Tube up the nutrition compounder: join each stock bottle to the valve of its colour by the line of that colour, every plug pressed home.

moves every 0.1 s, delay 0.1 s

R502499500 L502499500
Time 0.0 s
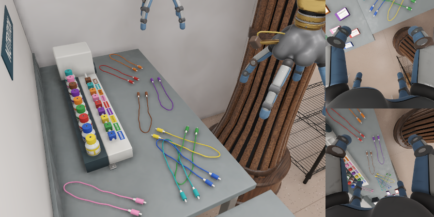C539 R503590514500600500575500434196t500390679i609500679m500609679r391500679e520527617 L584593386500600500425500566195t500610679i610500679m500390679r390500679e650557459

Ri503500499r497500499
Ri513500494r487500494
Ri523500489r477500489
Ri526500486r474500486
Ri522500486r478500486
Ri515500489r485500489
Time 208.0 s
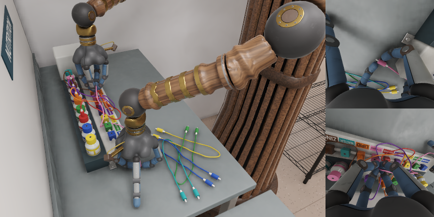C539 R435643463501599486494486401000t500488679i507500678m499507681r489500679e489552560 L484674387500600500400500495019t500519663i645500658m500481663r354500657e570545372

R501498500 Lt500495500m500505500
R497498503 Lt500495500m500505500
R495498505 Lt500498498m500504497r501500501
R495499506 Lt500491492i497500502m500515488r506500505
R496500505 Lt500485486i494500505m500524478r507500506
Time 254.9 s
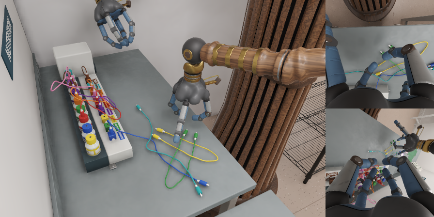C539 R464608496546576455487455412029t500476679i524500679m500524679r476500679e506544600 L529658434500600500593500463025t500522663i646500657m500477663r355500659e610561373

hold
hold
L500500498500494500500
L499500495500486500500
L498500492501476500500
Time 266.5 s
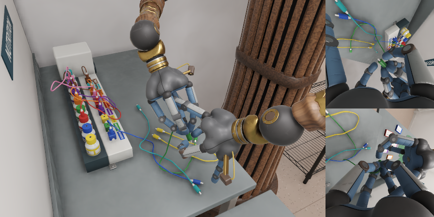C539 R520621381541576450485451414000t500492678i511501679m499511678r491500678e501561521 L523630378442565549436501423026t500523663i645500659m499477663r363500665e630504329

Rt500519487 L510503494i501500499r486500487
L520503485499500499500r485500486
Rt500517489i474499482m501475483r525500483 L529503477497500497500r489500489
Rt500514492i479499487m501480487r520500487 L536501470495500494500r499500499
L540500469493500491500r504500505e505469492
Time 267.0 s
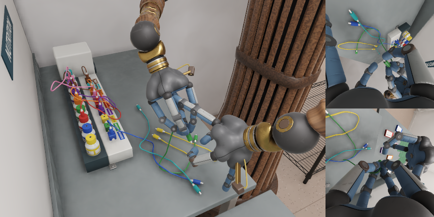C539 R521622381541576450485451414000t500492678i511501679m499511678r491500678e501561521 L531632371443568547436500423026t500523663i646500658m499477663r348500651e635502328

L535498472493501492500r505500505e509476495
Rt500514491 L527498480494501493500r505500505e510485498
L515499489e504493499
L506499496r498500498e499497499
Lr497500497e498501500
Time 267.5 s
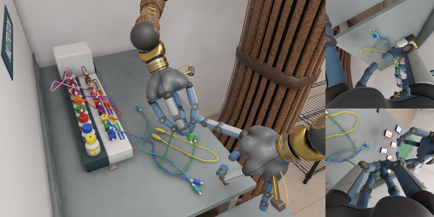C539 R521622381541576449485451414000t500491679i511501679m499511678r490500678e501561521 L547632358452578540436500423026t500523663i646500658m499477663r356500659e641491326

hold
hold
hold
R494499508500496502500
R485500516501491505500 L500499501499500499500
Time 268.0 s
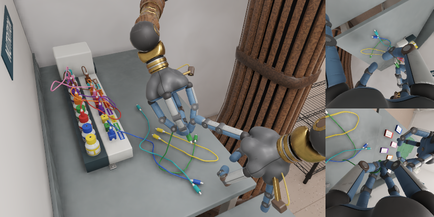C539 R521622381541576450485451414000t500491679i511500679m499511678r490500678e501561521 L548632358453578540436501423026t500523663i646500658m499477663r356500660e641491326

R472501526502484510500t500515491i477500485m501478486r522500486e473482501 L499501502498501499500e493501499
R463502534503478513500e466476502 L496503503498502498500e490503499
R463502534503479512500t500517489i474499483m501475484r524500483e470477501 L493508505495505495500e479502498
R470502529503482510500t500519487i472499480m501473481r527500481 L491512505492507493500e468501497
R474502526503484510500t500520487i471499479m501471480r528500480 L490513505491508492500e462500497
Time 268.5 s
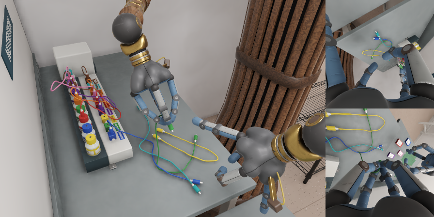C539 R506623395540584464519454413000t500491679i511501679m499511678r491500678e489553524 L546634358458582539433500426026t500523663i646500658m499477663r356500660e636491325

R475501525503484509500 L490514505491508492500e461503499
R478500522503486508500 L490515506490509492500e459504501
R481500519502488507500 L489515506489509492500e456506503
R483501518502489507500t500517489i474500482m501475483r525500483 L488516506488509492500e455507505
R483501518502489507500t500515491i477500485m501478486r521500486 L488516506488509492500e458510507
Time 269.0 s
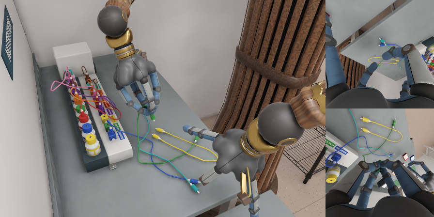C539 R492624407533592478549463421000t500492678i511500679m499511678r491500678e480545526 L541643360476593529422499438026t500523663i646500658m499477663r356500660e615492325

R482500518501489506500t500514491i479500486m501480487r520500487 L488516506488509492500e464515509
R477501522502486508500 L488518507487510491500e469523512
R464503531503478513500 L486521509484512491500e468532517
R453507532504473516500 L486521509485512492500e470535519
R448511521504474516500t500516490i476499484m501477485r523500485 L491513506490507495500e484525513
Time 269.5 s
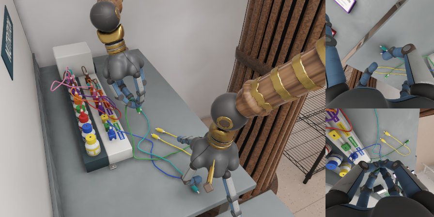C539 R479626419522597489574476438000t500491679i511501679m499511678r491500678e474538529 L534654362495599509411500454026t500523663i646500658m499477663r356500660e597501331

R451515507503478513500t500518488i473499482m501474482r526500482 L497504503495503498500e496514506
R461517495502486509500t500520487i471500479m501472480r528500480
R474517490501493505500
R487512493
R495507498
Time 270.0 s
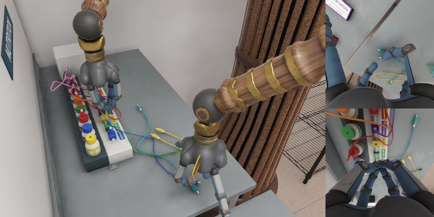C539 R454635422505600498594494466000t500492678i511501679m499511678r491500678e469530521 L532658363500600500408500461026t500523663i646500658m499477663r356500660e594508334

Rt500518488i472499481m501473482r526500482
Rt500514491i479499486m501480487r520500487
hold
hold
hold
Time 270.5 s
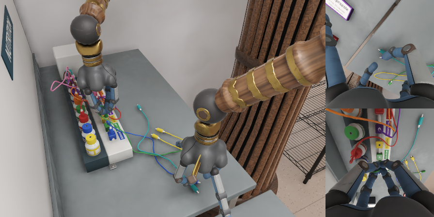C539 R453637421505600498594495466000t500491679i511500679m499511678r491500678e469531520 L532658363500600500408500461026t500523663i646500658m499477663r356500660e594508334

hold
hold
R501499500 L501500501
hold
hold
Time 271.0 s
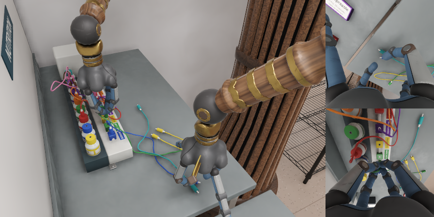C539 R453637421505600498594495466000t500491679i511500679m499511678r491500678e469531519 L532658363500600500408500461026t500523663i646500658m499477663r356500660e594508334

hold
R501503502 L500504501500499500500e501509504
R501506502 L499511502500498500500e505519507
R500510501 L498519504500497500500e511532512
R500512501 L497525504500497500500e516541517
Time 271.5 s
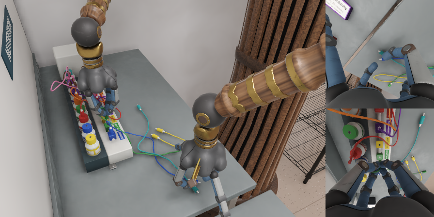C539 R453639421505600498594495466000t500491679i511500679m499511678r491500678e470531519 L532662363500600500409500459026t500523663i646500658m499477663r356500660e596512335

R501511502 L498526503499497500500e515541519
R501509502 L499522502499498501500e512534518
R500508502 L500515502e509524514
R500507502 L501509502t500497500m501503500r498500498e505515509
R501509502t500515491i477500486m501478486r522500486 Lt500495500m501505500e501509505
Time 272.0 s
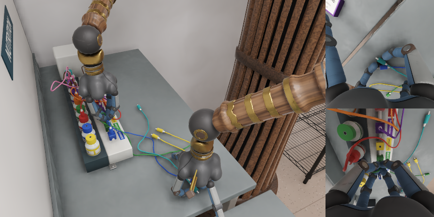C539 R453644421505600498594495466000t500491678i511500679m499511678r491500678e472533517 L531673364500600500410500456026t500523663i646500658m499477663r356500660e603530343

R501512502t500517489i474500483m501476484r524500483 L499500501t500495500
R501514502t500519488i472500481m501473482r527500481 Lt500495500m500505500
Rt500520487i471499480m501472481r528500480 Lt500495500m500505500
R501515502 Lt500495500m500505500
Lt500498500m500505500
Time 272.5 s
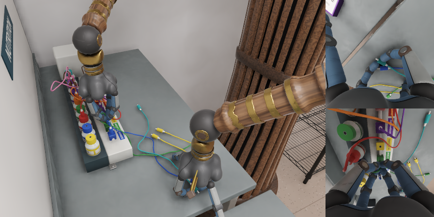C539 R453644420505600498594495466000t500492678i511501678m499510678r491500678e472534516 L531674364500600500410500456011t500515663i646500658m500484663r358500661e604532344

Lt500494495i497500503m500510492r498500498
R502515503 Lt500487488i493500506m500521482r502500501
Lt500481483i493500506m500528473r505500504
Lt500483485i492500506m499526476r507500505
Lt500483486i492500506r507500505
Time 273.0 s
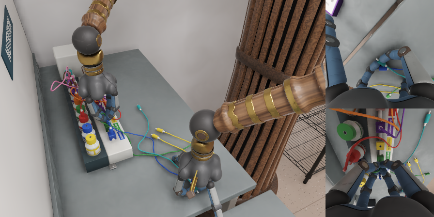C539 R453644420505600498594494466000t500492678i511501678m499510678r491500678e472534515 L531674364500600500410500456006t500513661i640500663m501487661r362500665e604532344

Li492500506m499526477r506500505
Li492500505r505500504
Li492500505
R502513503 Li492500505r505500504
R502511503 Li492500505
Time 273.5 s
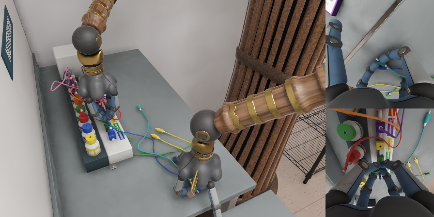C539 R453644420505600498594494466000t500492678i511501678m499510678r491500678e472534515 L531674364499600501410500456006t500512661i628500671m501487661r365500667e605532344

R501507503
R501503503
R502499503 L501500500
R502497502
hold
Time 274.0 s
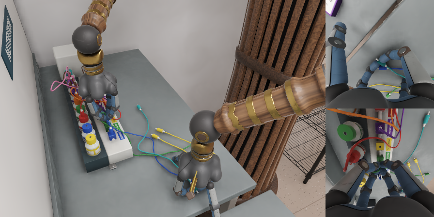C539 R453644421505600498594495466000t500492678i511501679m498510678r491500678e472534517 L530674364499600501410500456006t500512661i621500675m501487661r364499666e605532344

R501500502t500515491i477499485m502478486r522500486
R501504502t500514491i479499486m502480487r520500487
R501505501
R501506501t500516490i476499484m502477485r523500485
Rt500518488i473499482m502475483r525500482
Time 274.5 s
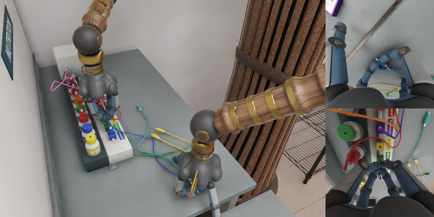C539 R453644421504600498594495466000t500491678i511501679m498510678r491500678e472534517 L531673364499600501410500456006t500512661i621500676m501487661r365500667e605532344

R502506502t500520487i470499480m502472481r528500480
hold
hold
hold
R501504502
R501502502 Lm498527476r506500504
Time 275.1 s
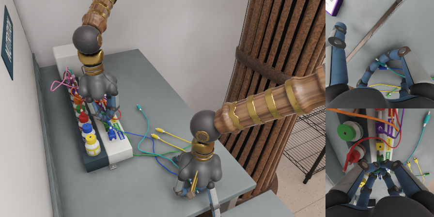C539 R453644421505600498594495466000t500492678i511501679m498510678r491500678e472534516 L531674364499600501410500456006t500512661i621500676m501487661r365500667e605532344

R502499502
R502497502e498496497
Rt500517489i474499482m502475483r525500483 Lr507500505
R501499502t500514492i479500487m502480488r520500487
R502502502
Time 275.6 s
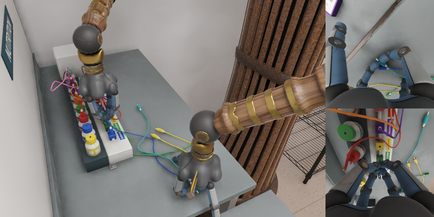C539 R453643421505600498594495466000t500491678i511500679m498510678r491500678e472533517 L531674364499600501410500456006t500513661i621500676m501487661r365500667e605532344

R501504502t500514491m502480487 Lr506500504
R501505502t500515490i477499485m502478486r522500485
R501506501t500517489i474499483m502476484r524500483
R501506501t500519488i472500481m502473482r527500481
Rt500520487i471500480m502472481r528500480
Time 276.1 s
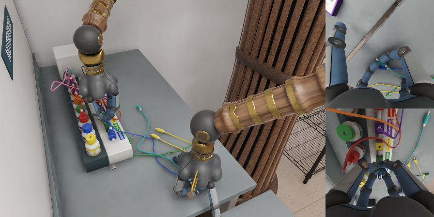C539 R453644421505600498594495466000t500491678i511500679m498510678r491500678e472533517 L531673364499600501410500456006t500513661i621500676m501487661r366500667e605532344

hold
Lr507500505
hold
Lr506500504
hold
R501503502
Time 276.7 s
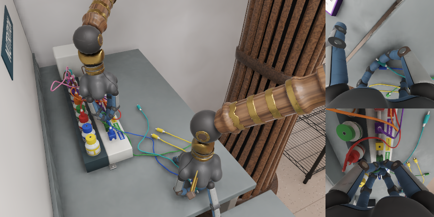C539 R453644421505600498594495466000t500491678i511501679m498510678r491500678e472533516 L531673364499600501410500456006t500513661i621500676m501487661r367500668e605532344

R501498502
R501490501
R500483501t500518489i474500482m503476483r525500483
R500482501t500514492i479500487m503480488r520500487
R501486501
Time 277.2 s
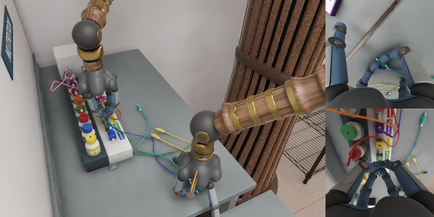C539 R453639421504600498594495466000t500491679i511501679m497510678r491500678e471532518 L530674364499600502410500456006t500513661i621500676m501487661r368499669e605532344

R501492501t500514491m503480487
hold
hold
hold
hold
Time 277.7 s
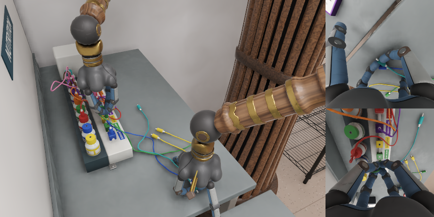C539 R453637421505600498594495466000t500491679i511500679m497510678r491500679e470531519 L530673365499600502410500456006t500513661i621500676m501487661r368500669e605531344

R501502501500500502500
R502505501501500504500
R503509501501500504500
R502512501501499505500
R502512502501500504500
